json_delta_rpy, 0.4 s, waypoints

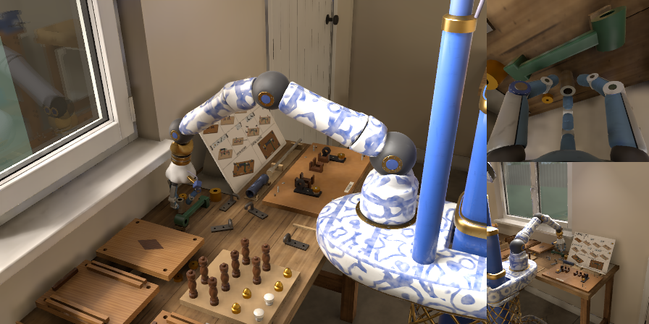R 682 62 41, 15 0 -99, 80 59 12, 35, tips 0 -25 147, 22 13 147, -22 13 147. Base. Camera -153 1141 893, 43 -77 -47, -88 -46 -5

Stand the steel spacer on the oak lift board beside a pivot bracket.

{"arm": {"position": {"x": 0.1, "y": 0.1, "z": -5.3}, "rotation": {"roll": 0.0, "pitch": -0.1, "yaw": 0.0}, "grip": 0.18, "thumb": {"thumb_x": 0.0, "thumb_y": 6.0, "thumb_z": 0.0}, "index": {"index_x": -6.0, "index_y": -3.0, "index_z": 0.0}, "middle": {"middle_x": 5.0, "middle_y": -3.0, "middle_z": 0.0}}, "base": {"forward": -0.2, "left": 0.0, "turn_left": 0.0}}
